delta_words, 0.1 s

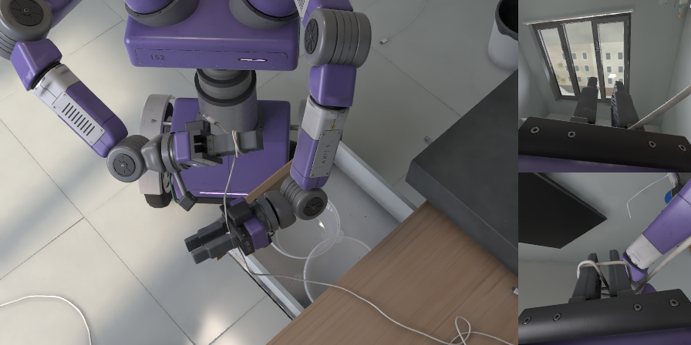R -36 974 612, 96 -28 -4, 27 88 39, 16. L -145 1149 496, -88 0 -47, 45 -27 -85, 22. Camera 1410, -2 87 49, 100 3 0

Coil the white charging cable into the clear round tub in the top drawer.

R right 0 open 40 L right 0
